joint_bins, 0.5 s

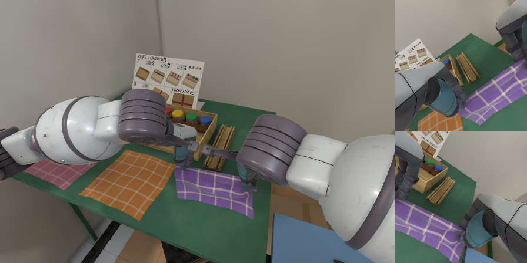R joints 144 62 -108 129 -118 74 -103, 664 -226 961, -1 0 -100, 100 -9 -1, 0, tips 18 48 153, 26 64 155, 4 63 155. L joints 106 26 -65 119 46 -104 72, 676 -45 963, 0 0 -100, -100 8 0, 0, tips 22 -54 151, 30 -65 153, 6 -67 153. Torso joints 339. Base. Camera 312 -190 1376, 77 22 -60, 29 -96 1

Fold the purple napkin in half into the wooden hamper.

127 104 129 121 129 132 145 0 128 128 128 128 128 128 128 128 128 127 146 138 130 136 134 114 0 128 128 128 128 128 128 128 128 128 128 128 128 128
